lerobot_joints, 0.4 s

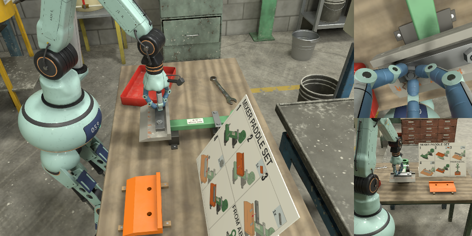R joints 3 9 125 1 38 117, 365 -17 119, 1 1 -100, -52 -86 -1, 14, tips 0 -17 146, 10 7 146, -14 8 146. Torso joints 274. Base. Camera 683 -879 783, -22 75 -62, 97 24 -4
{"j1.pos": 2.7, "j2.pos": 8.6, "j3.pos": 124.8, "j4.pos": 1.2, "j5.pos": 38.1, "j6.pos": 117.4, "grip.pos": 10, "thumb_x.pos": 0.0, "thumb_y.pos": -17.2, "thumb_z.pos": 145.6, "index_x.pos": 9.7, "index_y.pos": 6.6, "index_z.pos": 146.2, "middle_x.pos": -13.9, "middle_y.pos": 8.3, "middle_z.pos": 145.9, "t1.pos": 273.9, "forward.pos": 0.0, "left.pos": 0.0, "turn_left.pos": 0.0}

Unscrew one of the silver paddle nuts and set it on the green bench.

{"j1.pos": 2.7, "j2.pos": 8.6, "j3.pos": 124.8, "j4.pos": 1.6, "j5.pos": 38.5, "j6.pos": 70.1, "grip.pos": 0, "thumb_x.pos": 0.0, "thumb_y.pos": -6.7, "thumb_z.pos": 141.1, "index_x.pos": -6.2, "index_y.pos": -4.5, "index_z.pos": 135.3, "middle_x.pos": 0.4, "middle_y.pos": -1.4, "middle_z.pos": 137.8, "t1.pos": 273.9, "forward.pos": 0.0, "left.pos": 0.1, "turn_left.pos": 0.0}
